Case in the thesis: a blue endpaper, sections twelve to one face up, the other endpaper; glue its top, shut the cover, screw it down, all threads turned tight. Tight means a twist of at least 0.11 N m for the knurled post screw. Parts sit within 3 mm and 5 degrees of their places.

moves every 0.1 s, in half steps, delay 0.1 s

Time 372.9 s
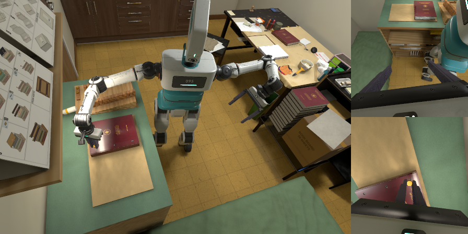C554 R408765379500600500401500513017e405713453 L613725429443580482457490590128e670688512

hold
hold
R499514501
R497530500
R497536500
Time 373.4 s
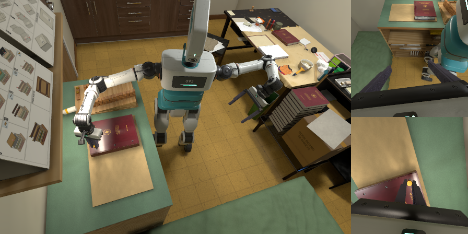C554 R407766379500600500401500513017e405713453 L613725429443580482457490590128e670688512

R499536501
R499526501
R500518500
hold
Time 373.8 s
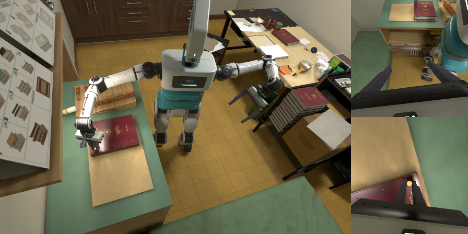C554 R407773380500600500401500513017e405714454 L613725429443580482457490590128e670688512

hold
hold
R499504499499546501500
R499504499499592501500e499496501
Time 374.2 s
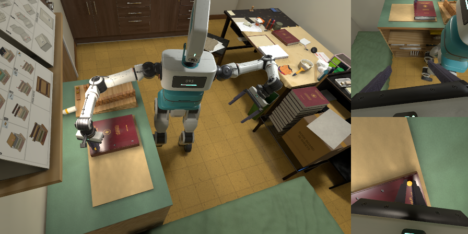C554 R407774380500600500401500517017e405714454 L613725429443580482457490590128e670688512

R499504499500608500500
R499504499500610500500
R500504497500612500500
R500504497500612500500
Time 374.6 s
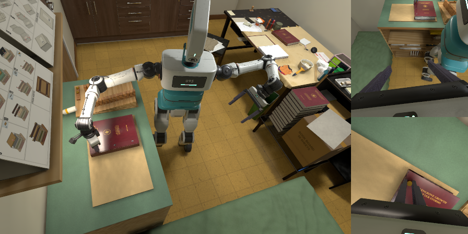C554 R407774380500600500444500583017e405714454 L613725429443580482457490590128e670688512

R500504497500612500500
R500504497500612500500
R500504497500612500500
R500504497500610500500
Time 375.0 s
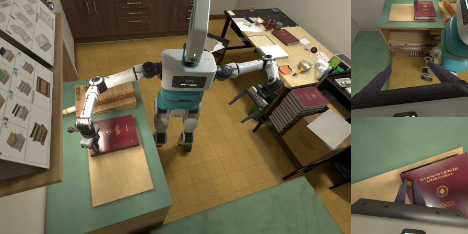C554 R407774380500600500524500597017e405715454 L613725429443580482457490590128e670688512

R500504497500610500500e500498500
R500502497500612500500
R500502497500612500500
R500502497500612500500
